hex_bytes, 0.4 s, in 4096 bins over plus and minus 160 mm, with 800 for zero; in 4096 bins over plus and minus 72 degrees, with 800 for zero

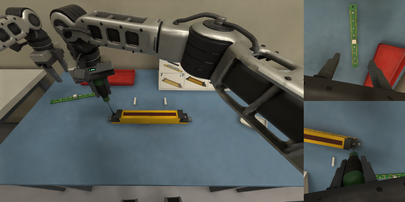R -173 289 297, 0 100 0, -91 0 -41, 29. L -401 315 437, 0 100 0, 0 0 100, 63. Base. Head -2 49. Camera 467, 0 75 66, 100 0 0

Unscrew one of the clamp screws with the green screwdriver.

7F07E87FF8017FCD7AD338008008008008008006CA800800800800800
